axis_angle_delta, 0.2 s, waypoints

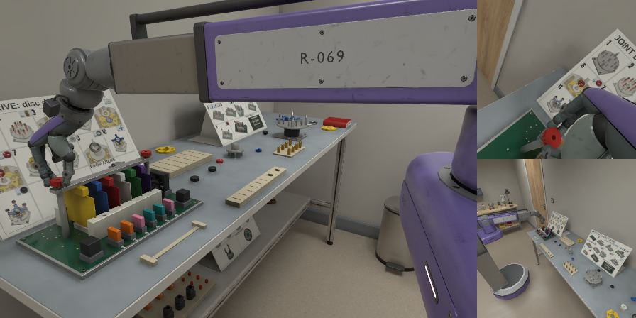R 753 -111 142, -10 1 -100, 99 4 -10, 20, tips 15 29 121, 24 64 123, 6 64 122, -8 28 67, -17 30 58. Base. Camera 229 358 394, 29 -90 -32, -95 -31 2

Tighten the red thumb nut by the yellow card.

position: 0.0 0.0 0.0; rotation: -0.02 -0.01 -1.00 27.7; gripper: 0.5; thumb: 0.2 1.5 -0.5; index: -0.1 -0.8 -0.2; middle: -0.1 -0.6 -0.2; ring: 0.0 0.0 -0.3; little: 0.1 0.0 0.0
base: 0.0 0.0 0.0
